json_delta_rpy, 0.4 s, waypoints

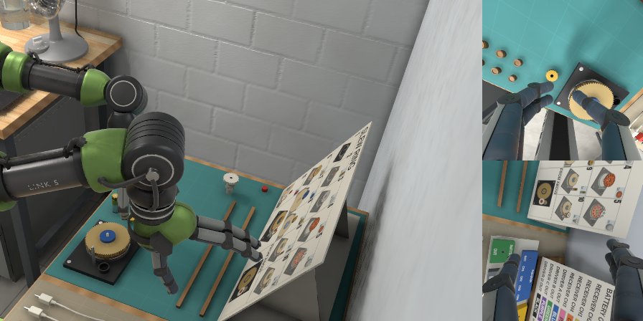R 639 -48 234, 59 19 -78, 75 23 62, 126, tips 0 -75 146, 12 74 147, -12 74 147. L 399 188 68, -1 -1 -100, 32 -95 1, 28, tips 0 24 146, 12 -22 147, -12 -22 147. Camera 736 -551 854, -11 77 -62, 97 23 11

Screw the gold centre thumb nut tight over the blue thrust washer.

{"right": {"position": {"x": 0.7, "y": 0.1, "z": -0.8}, "index": {"index_x": 0.0, "index_y": -0.1, "index_z": 0.0}, "middle": {"middle_x": 0.0, "middle_y": -0.1, "middle_z": 0.0}}, "left": {"position": {"x": 3.7, "y": 24.4, "z": -32.4}, "rotation": {"roll": 0.6, "pitch": -0.3, "yaw": 0.8}, "thumb": {"thumb_x": 0.0, "thumb_y": 0.3, "thumb_z": 0.2}, "index": {"index_x": 0.0, "index_y": 0.5, "index_z": 0.3}, "middle": {"middle_x": 0.0, "middle_y": 0.4, "middle_z": 0.4}}}
